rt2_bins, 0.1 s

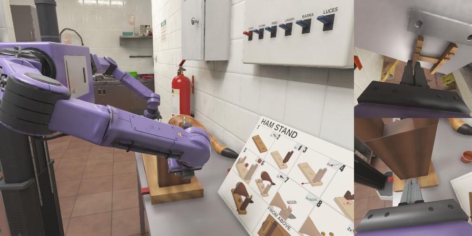R 488 -201 122, -15 72 -67, 98 20 0, 3. L 321 647 22, -19 38 -91, -90 -43 1, 9. Base. Camera 468 -873 469, 2 97 -25, 100 -3 -1

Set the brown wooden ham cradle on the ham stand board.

0 128 128 128 128 128 128 238 128 128 128 128 128 128 239 128 128 128
